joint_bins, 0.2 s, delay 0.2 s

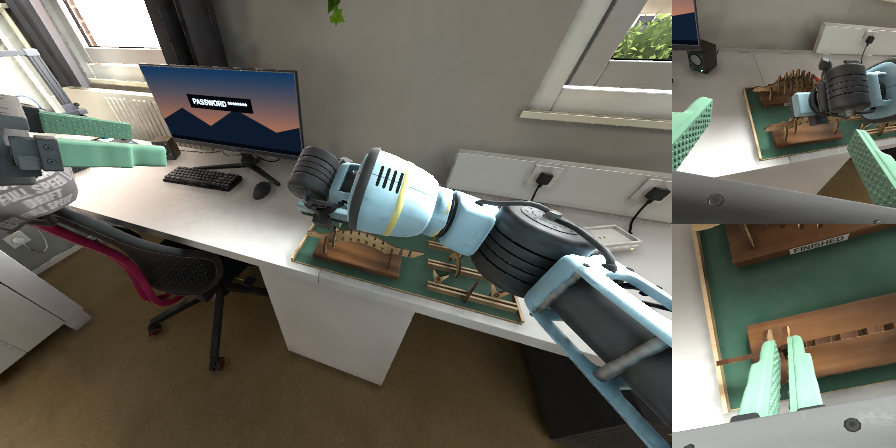R joints 117 7 -79 76 -130 96 87, 660 -37 823, 46 -19 -87, -40 -92 -1, 8. L joints 93 52 -14 126 -97 75 14, 518 210 1083, 66 -66 -37, -71 -71 0, 110. Torso joints 272. Base. Camera 238 -7 1181, 76 -6 -65, -8 -100 0

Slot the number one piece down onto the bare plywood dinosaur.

131 120 139 97 148 133 109 21 128 128 128 128 128 128 128 255 128 128 128 128
